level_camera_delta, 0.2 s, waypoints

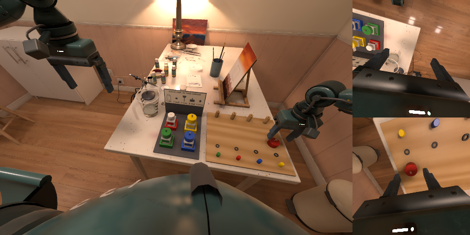R 404 428 286, 0 100 0, -98 0 18, 60. L -252 222 327, 0 100 0, -99 0 16, 110. Base. Camera 493, 0 74 67, 100 0 0

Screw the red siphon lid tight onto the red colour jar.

R501507501500500500490 L500500500 B500500500
